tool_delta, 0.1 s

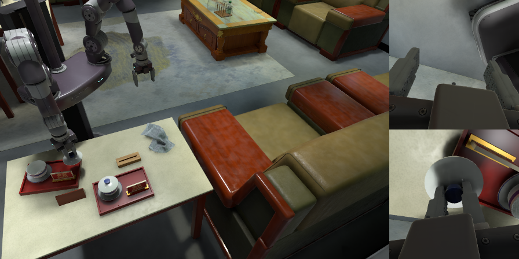R -534 948 747, 1 100 1, -69 1 -73, 24. L -251 866 1241, 1 100 -1, -84 1 -54, 94. Base. Camera 1692, 4 71 70, 100 -5 0

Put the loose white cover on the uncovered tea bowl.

R481552494499499500490 L501500501500500500500 B500500500
